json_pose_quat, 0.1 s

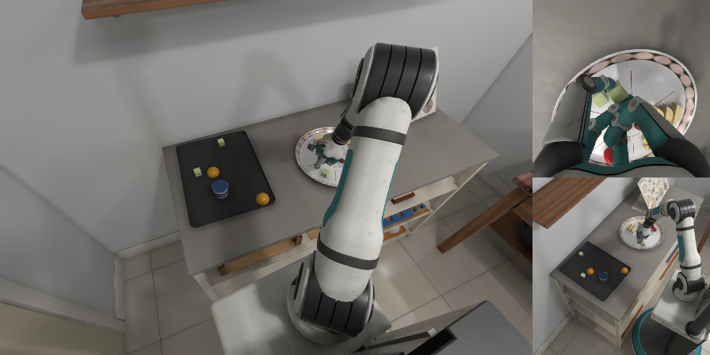R 508 -322 900, 24 14 -96, 50 -87 -1, 17, tips 0 -29 148, -20 7 92, 6 8 147, -7 8 147, 13 4 120. Base. Camera 9 152 1640, 55 -26 -79, -43 -90 0
{"arm": {"position": [0.508, -0.322, 0.900], "rotation": [0.039, -0.957, -0.254, -0.136], "gripper": 0.017, "thumb": [0.000, -0.029, 0.148], "index": [-0.020, 0.007, 0.092], "middle": [0.006, 0.008, 0.147], "ring": [-0.007, 0.008, 0.147], "little": [0.013, 0.004, 0.120]}, "base": [0.000, 0.000, 0.000]}

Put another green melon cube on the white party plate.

{"arm": {"position": [0.507, -0.322, 0.875], "rotation": [0.037, -0.957, -0.253, -0.134], "gripper": 0.002, "thumb": [0.000, -0.021, 0.145], "index": [-0.020, 0.007, 0.093], "middle": [0.002, 0.001, 0.142], "ring": [-0.003, 0.001, 0.143], "little": [0.016, 0.005, 0.117]}}
